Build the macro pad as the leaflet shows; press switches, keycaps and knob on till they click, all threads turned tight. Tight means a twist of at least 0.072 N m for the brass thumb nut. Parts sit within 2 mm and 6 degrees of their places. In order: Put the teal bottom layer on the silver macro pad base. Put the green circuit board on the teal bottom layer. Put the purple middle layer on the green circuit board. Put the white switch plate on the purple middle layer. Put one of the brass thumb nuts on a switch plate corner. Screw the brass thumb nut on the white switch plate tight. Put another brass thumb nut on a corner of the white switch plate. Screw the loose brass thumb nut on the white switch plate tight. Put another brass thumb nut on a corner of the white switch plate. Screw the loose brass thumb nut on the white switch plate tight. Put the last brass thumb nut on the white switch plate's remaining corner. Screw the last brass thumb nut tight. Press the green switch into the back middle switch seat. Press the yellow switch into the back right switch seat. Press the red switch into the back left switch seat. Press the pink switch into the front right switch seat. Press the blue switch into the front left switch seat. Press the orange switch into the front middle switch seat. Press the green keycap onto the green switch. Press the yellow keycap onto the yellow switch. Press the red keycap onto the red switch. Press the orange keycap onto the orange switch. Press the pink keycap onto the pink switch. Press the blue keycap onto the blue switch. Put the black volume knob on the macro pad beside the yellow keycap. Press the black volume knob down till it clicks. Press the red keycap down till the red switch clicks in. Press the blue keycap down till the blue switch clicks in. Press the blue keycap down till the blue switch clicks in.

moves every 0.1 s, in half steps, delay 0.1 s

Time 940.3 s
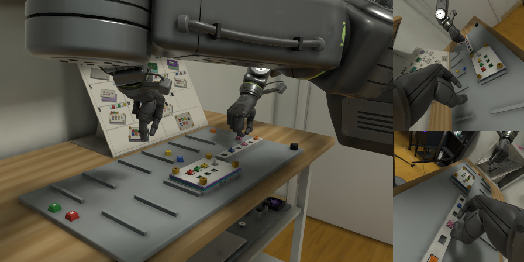C517 R536577489503600497439500421003t515528590i515549591m505536562r492533555l482533549e615506516 L476553417491599507464504407010t513476605i513445605m505464563r492466556l482467550e479496322

L457504449487494483500
L475506471
hold
hold
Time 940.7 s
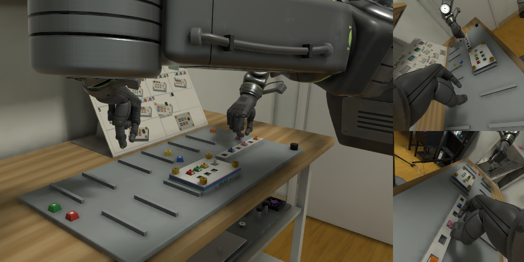C517 R536577489503600497439500421005t515527591i515552592m505536562r492534555l482533550e615506516 L469553409500600501467501406010t513476605i513445605m505464563r492466556l482467550e481498318

hold
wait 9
R502500502
hold
hold
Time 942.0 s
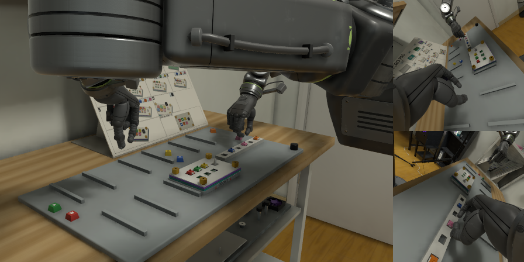C517 R536577490503600497439500421005t515527591i515552592m505536562r492534555l482533550e615506516 L468553408500600500467500406010t513476605i513445605m505464563r492466556l482467550e481498318

hold
R502510500502500502500
R502522500
R502528500502500502500
R502524498
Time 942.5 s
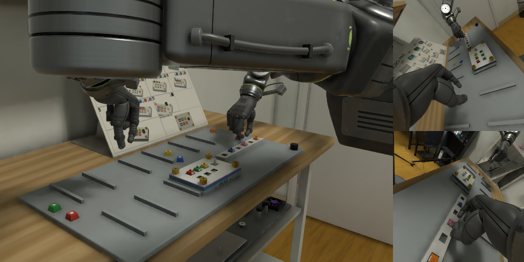C517 R536578490503600498439500421005t515527591i515552592m505536562r492534555l482533550e615506516 L468553408500600500467500406010t513476605i513445605m505464563r492466556l482467550e481498318

R502514498
hold
hold
hold
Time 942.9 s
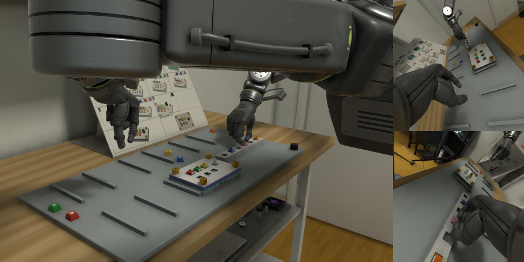C517 R536581490502600498439500421005t515527591i515552592m505536562r492534555l482533550e615508516 L468553409500600500467500406010t513476605i513445605m505464563r492466556l482467550e481498318

Rt500504499i500497500
Rt500507499i500495500
Rt500506500
Ri501495500
Rt500502500i501495500
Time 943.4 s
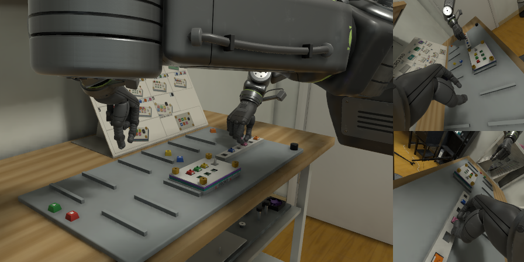C517 R536582490502600498439500421000t515532590i515548592m505536562r492534555l482533550e615508516 L468553409500600500467500406010t513476605i513445605m505464563r492466556l482467550e481498318

Rt500502500i501495500
R502500500t500499499i500499499
Rt500502498i500497498m500500499r500500499l500500499
Rt500503497i500496497m500500498r500500498l501500498
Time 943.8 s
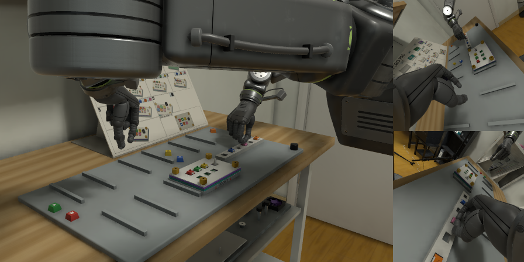C517 R536581490502600498439500421000t515533590i516545592m505536562r492534555l482533550e615508516 L468553408500600500467500406010t513476605i513445605m505464563r492466556l482467550e481498318

Rm500500497
Rm500500497r500500498l501500498
Rt501504498i501495497m500500497r500500498l500500498
Rt501505498m500500497r500500498l500500498
Ri501494497r500500498l500500498
Rt500506497m500500497r500500498l501501498
Rt501506497m500500498l501499499
hold
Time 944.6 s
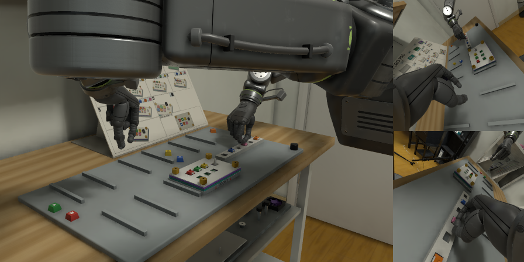C517 R536581490502600498439500421000t515533590i516545592m505537556r492534551l482533546e615508516 L468553408500600500467500406010t513476605i513445605m505464563r492466556l482467550e481498318

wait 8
R502494500
R502486500
R502468498502502500500
R500452492502506500500
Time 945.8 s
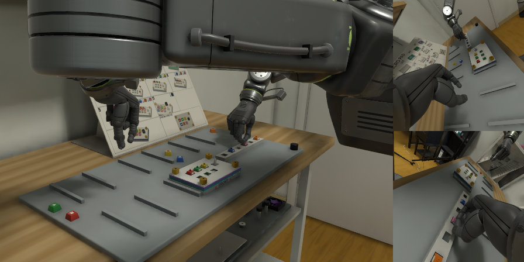C517 R536581490502600498439500421000t515533590i516545592m505537555r492534550l483532546e615508516 L468553409500600500467500406010t513476605i513445605m505464563r492466556l482467550e481498318

R489448471502524500500e504466499
R479454451500542500500e492458498
R471472431502560500500e478458498
R467486418502568500500e469476500
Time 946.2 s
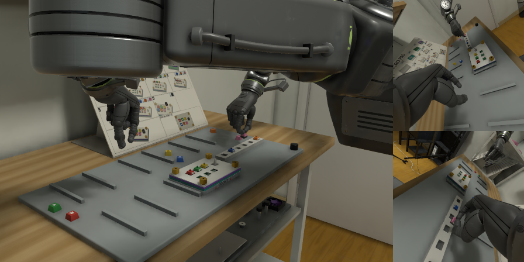C517 R534573487502600500430501429000t515533590i516545592m505537555r492534550l483532546e616503516 L469553409500600500467500406010t513476605i513445605m505464563r492466556l482467550e481498318

R465494410500574500500e453508499
R464496405500578502500 Le500492502
R460498404499582504500
R456496404501584506500
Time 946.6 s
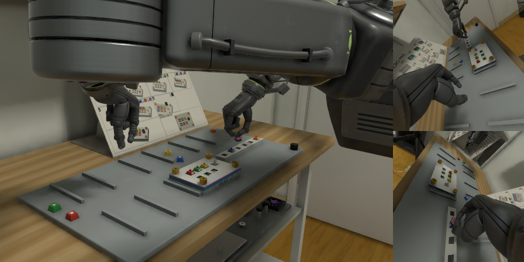C517 R528572472504600500407504463000t515533590i516545592m505537555r492534550l483532546e609501516 L468553408500600500467500406010t513476605i513445605m505464563r492466556l482467550e481499318

R454496401501586506500e363548471
R456496402501586506500e339536448
R458496402501586504500e321498426
R460498401502584502500e305434390 L502500498
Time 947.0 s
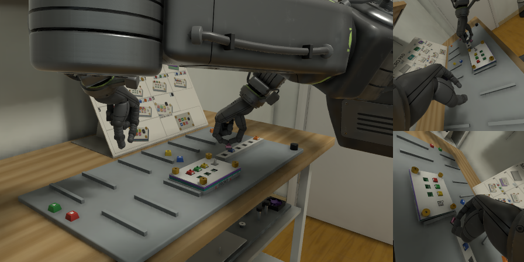C517 R520571456502600499401502512000t515533590i516545592m505537555r492534550l483532546e588509512 L468553409500600500467500406010t513476605i513445605m505464563r492466556l482467550e481497318

R464504413502576502500e319392363
R471508429504564503500e355390357
R481518453504544503500e406424386
R490524476502526500500e444456420
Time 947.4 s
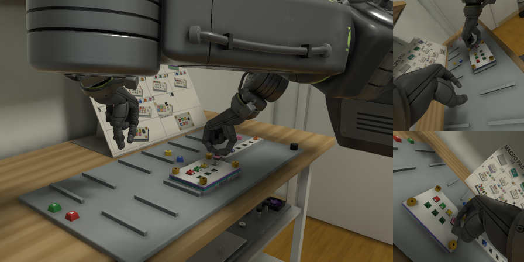C517 R514572440500600499416501554000t515533590i516545592m505537555r492534550l483532546e557496492 L468553408500600500467500406010t513476605i513445605m505464563r492466556l482467550e481497318

R497522493e472478454
R502514498
hold
hold
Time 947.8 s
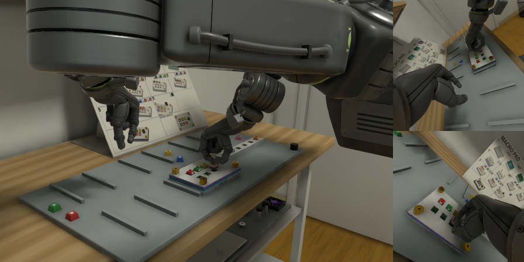C517 R512576437500600500423500564000t515533590i516545592m505537555r492534550l483532546e550490482 L468553408500600500467500406010t513476605i513445605m505464563r492466556l482467550e481497318

hold
hold
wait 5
R504500503e498492491
R504502503e498484491
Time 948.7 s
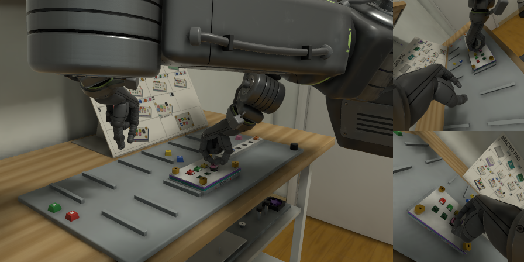C517 R512576437500600500423500563000t515533590i516545592m505537555r492534550l483532546e550490482 L468553408500600500467500406010t513476605i513445605m505464563r492466556l482467550e481497318

Re496480487
R504502501
R504504501
R502504500
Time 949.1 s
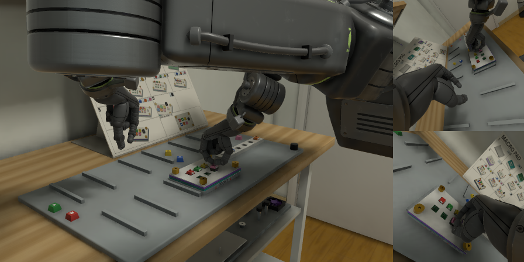C517 R512577437500600500423500563000t515533590i516545592m505537555r492534550l483532546e549487480 L468553408500600500467500406010t513476605i513445605m505464563r492466556l482467550e481497318

R502506500
R502504500
hold
hold
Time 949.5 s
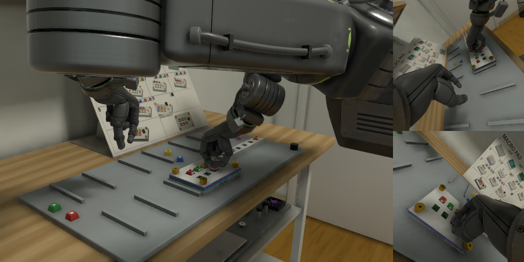C517 R512578438500600500423500563000t515533590i516545592m505537555r492534550l483532546e549488480 L468553408500600500467500406010t513476605i513445605m505464563r492466556l482467550e481497318

hold
R502502500
R502504500
R502508500e498516502
R502510500e499518506
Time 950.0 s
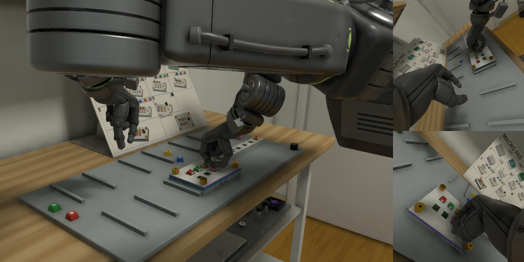C517 R512578438500600500423500563000t515533590i516545592m505537555r492534550l483532546e549488480 L468553408500600500467500406010t513476605i513445605m505464563r492466556l482467550e481497318

R502512500
R502516500i501496498
R502516500t501505498
hold
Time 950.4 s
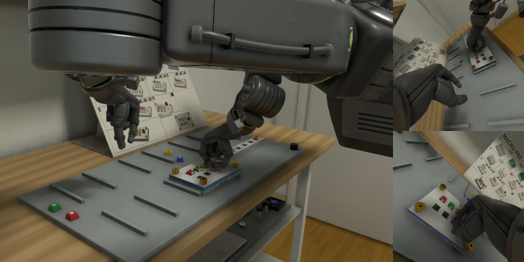C517 R512579438500600500423500563000t515533589i516545590m505537555r492534550l483532546e549490480 L469553408500600500467500406010t513476605i513445605m505464563r492466556l482467550e481497318

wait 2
R502508500t500503500i500498500
R502502500t500500501i500499500
R502498500t500499500i500501500
R502496500t500498500i500502500
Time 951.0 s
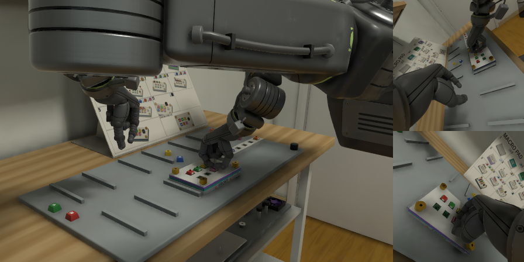C517 R512579438500600500423500563000t515533588i516545590m505537555r492534550l483532546e549490480 L469553408500600500467500406010t513476605i513445605m505464563r492466556l482467550e481497318

Rt500497500i500503500
R504492501
R504482501i499503500m500500501r500500501
R505470507t500499501i499503501m500500503r500500502l500500501e509466498
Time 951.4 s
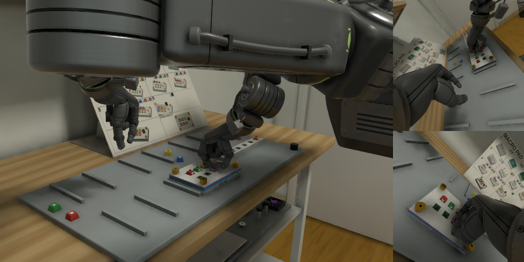C517 R512579438500600500423500563000t514530589i516548590m505537555r492534550l483532546e549490481 L468553408500600500467500406010t513476605i513445605m505464563r492466556l482467550e481497318

R514464533t500499501m500500505e526452515
R524462564t500498501m500500505r500500502l500501503e549448542
R538472597t500498501i500501501m500500502r500500502e574460572
R544486619500498500500m500500502e591472585
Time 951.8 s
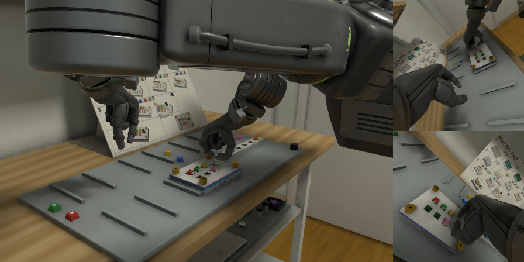C517 R514573442500600500423500563002t514529589i515551591m505536559r492533552l482532547e553483483 L468553408500600500467500406010t513476605i513445605m505464563r492466556l482467550e481497318

R548496632m500500502r500500502l500500501e603480587
R548500632500498500500l500500501e615498590
R544506617500498500500l500500501e617524588
R538516597l500500501e609548578
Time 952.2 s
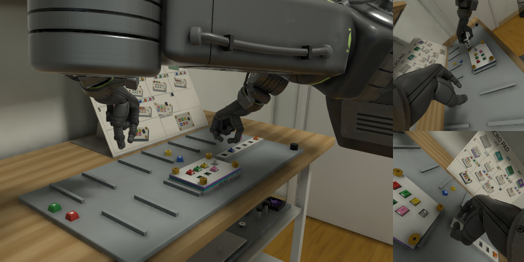C517 R521572463500600500422500562004t514527590i515551592m505536562r492533555l482533549e570479498 L468553408500600500467500406010t513476605i513445605m505464563r492466556l482467550e481497318

R526526564e575556555
R516530534e539550532
hold
R502510500
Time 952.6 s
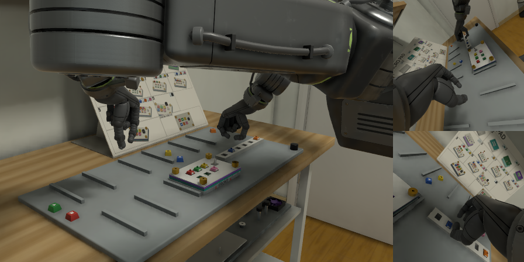C517 R526575476500600500421500562004t514527590i515551592m505536562r492533555l482533550e585487509 L469553408500600500467500406010t513476605i513445605m505464563r492466556l482467550e481498318

hold
hold
hold
hold
hold
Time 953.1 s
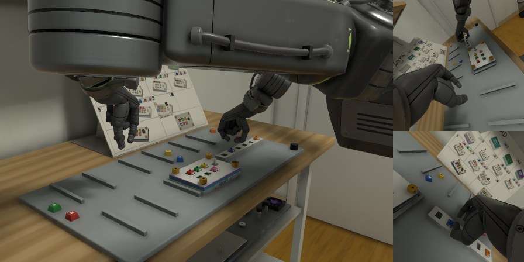C517 R526577477500600500421500562004t514527590i515551592m505536562r492533555l482533550e585489510 L468553408500600500467500406010t513476605i513445605m505464563r492466556l482467550e481498318

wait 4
R502512502e505524507
R500524502500498502500e508542512
R502530502e504544509
R502524500e499532504
R502514500
